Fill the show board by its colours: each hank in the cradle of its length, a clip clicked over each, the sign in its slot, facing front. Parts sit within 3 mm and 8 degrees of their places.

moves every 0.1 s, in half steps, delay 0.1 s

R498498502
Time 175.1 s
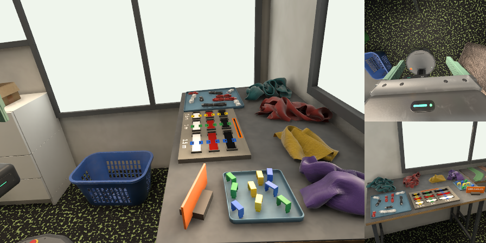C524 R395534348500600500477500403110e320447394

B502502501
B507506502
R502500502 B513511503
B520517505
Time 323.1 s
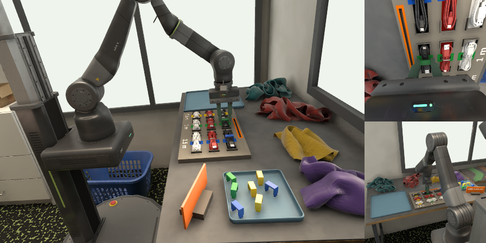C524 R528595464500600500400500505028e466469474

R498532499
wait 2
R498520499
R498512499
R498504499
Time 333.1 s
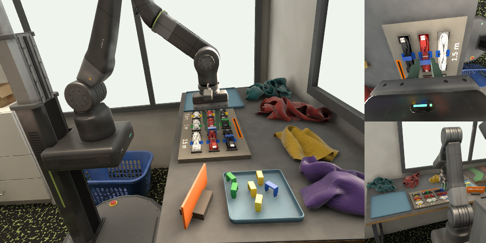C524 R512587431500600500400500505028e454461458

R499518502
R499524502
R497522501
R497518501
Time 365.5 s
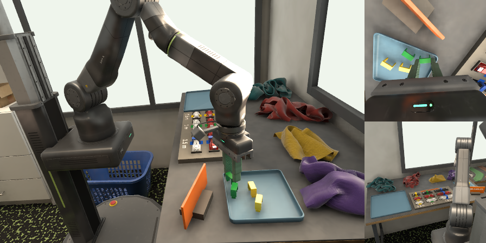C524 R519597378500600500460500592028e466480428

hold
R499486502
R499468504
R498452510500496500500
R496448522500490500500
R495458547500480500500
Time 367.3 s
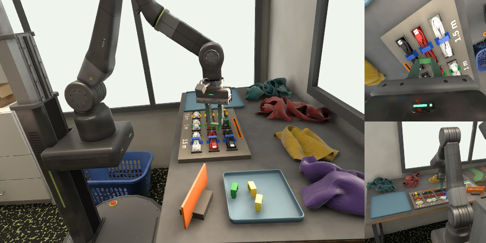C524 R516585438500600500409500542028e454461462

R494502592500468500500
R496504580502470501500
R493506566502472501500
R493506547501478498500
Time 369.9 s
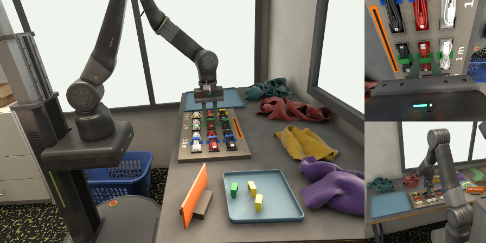C524 R514594466500600500400500506028e457463475

hold
hold
hold
R498506499
R498516499
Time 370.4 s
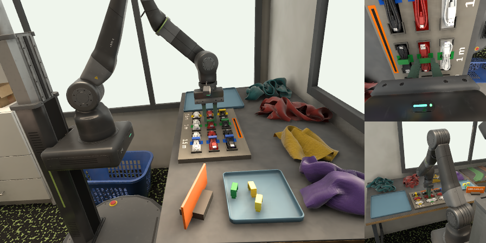C524 R514595466500600500400500506028e458463475

R498522499
R498530499
R498530499
hold
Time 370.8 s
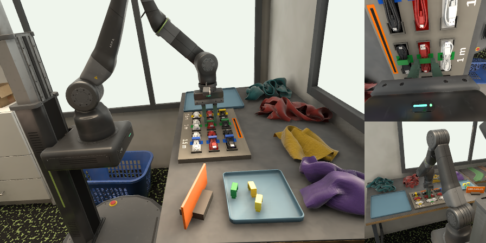C524 R514596466501600499400501505028e459464476

R498526499
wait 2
R498518499
R498510499
R498504499502500501500
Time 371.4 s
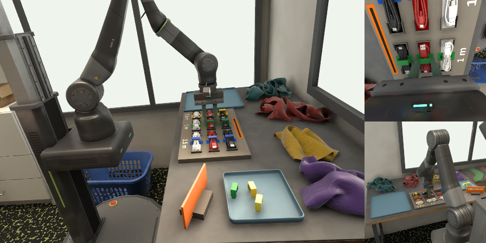C524 R514596466500600499400500505028e459464476

R498500499
R498498499
R498496499
hold
hold
R498496499500500500511
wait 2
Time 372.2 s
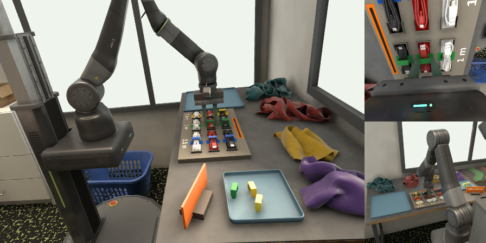C524 R514596466500600499400500505028e458464476

hold
hold
hold
R498494499
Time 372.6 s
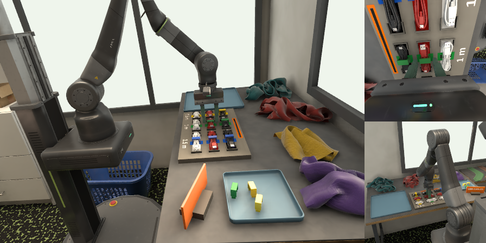C524 R514596466500600500400500505039e458464476

R498480499
R500468489500494500500
R500462472500486500500
R500466447500476500500
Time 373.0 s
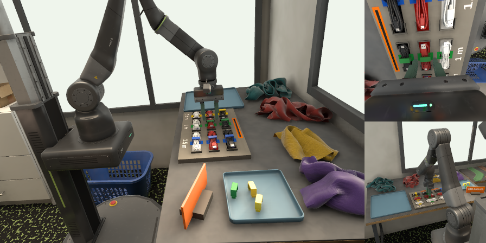C524 R514593466500600500400500505039e456462475

R501478417500468500500
R501490398500464500500
R501496392500462500500
R501500392499462502500
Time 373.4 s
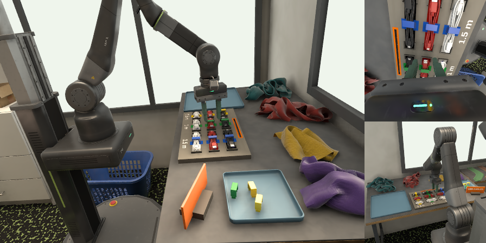C524 R515587451500600500401500484039e454460466

R503500393499464502500
R503498393498464499500
R501498392498462499500
R501498392500462500500
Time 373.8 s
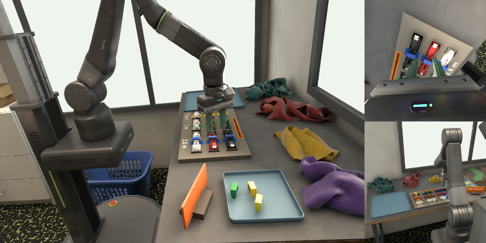C524 R516587427500600500410500457039e457463454

R503500393500462500500
R503500393498462499500
R503500394498462499500
R502498396498464499500
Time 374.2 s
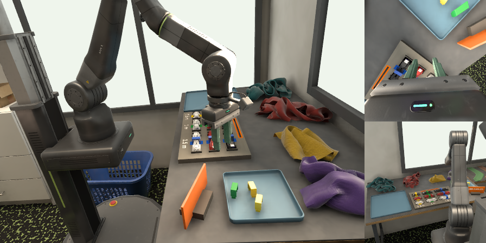C524 R517587400500600501428500430039e460468441

R501500398498464499500
R502502409500464500500
R502502424500466500500
R501500441498470499500
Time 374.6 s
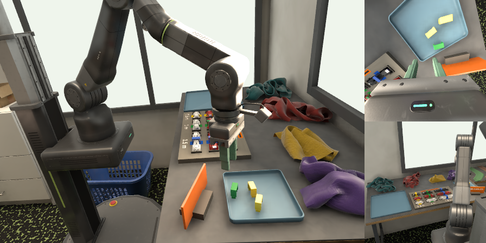C524 R517587377500600501450501413039e462475429

R501500458498478499500
R500502477498486499500
R498500489498492499500
hold
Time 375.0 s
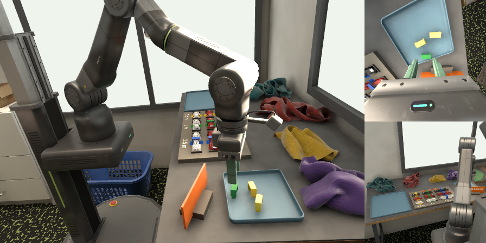C524 R518588367500600501466501406039e463480423

R500498500
hold
hold
hold
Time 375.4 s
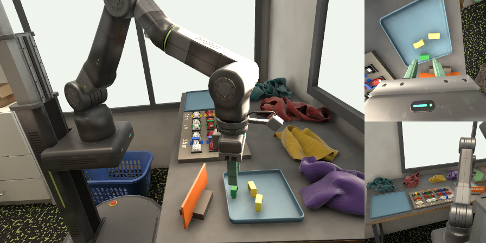C524 R518588366500600500468500405039e463480423

hold
hold
R498498506
hold
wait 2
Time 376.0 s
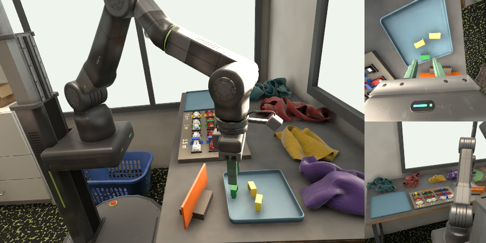C524 R518588367500600500468500405039e463480423

R499504504
R499512504500502500500
R497522503500504500500
R497528503
R497530503
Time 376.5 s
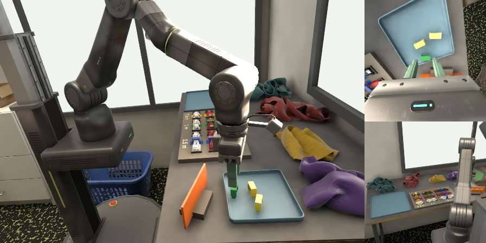C524 R518591367500600500466500406039e464481423

R499526504500500500461
R499516502
R499506502
hold
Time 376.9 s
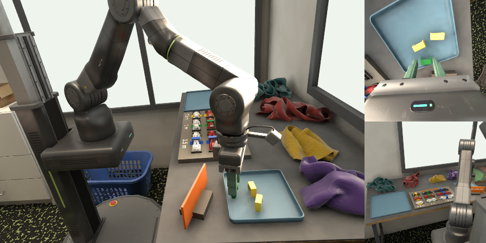C524 R518597367500600500466500406039e466483422

hold
hold
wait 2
R497482501
R497464503500502500500
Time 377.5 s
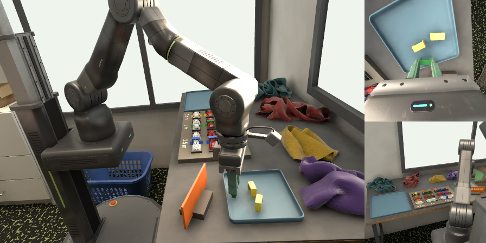C524 R518597367500600500466500406028e466483421

R494440515500508500500
R493424530500514500500
R490428556500522500500
R486444580500530500500
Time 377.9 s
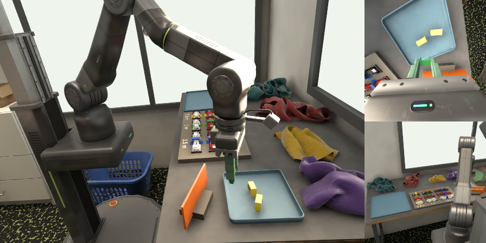C524 R517585370500600500461500408028e462477426

R483462594500532500500
R479478597500532500500
R479492597502534501500
R480498599502534501500
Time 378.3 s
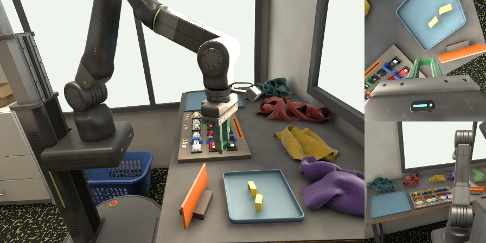C524 R514577389500600499440500420028e454466438

R480498599500532500500
R480498599500532500500
R481498597502534501500
R481498597500534500500
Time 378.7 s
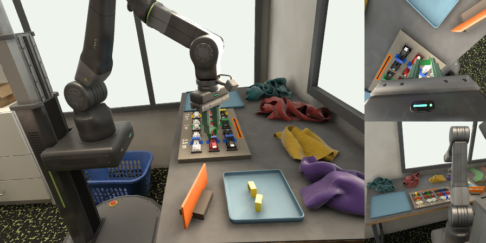C524 R510576411500600499422500438028e449459450

R479498597501534498500
R479498597501534498500
R481500597502534501500
R481502597502534501500
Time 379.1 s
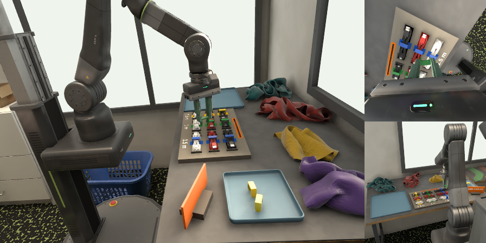C524 R506576433500600499408500461028e443455460

R481508593502532501500
R482516589501532498500
R484528577501532498500
R485534563502530501500
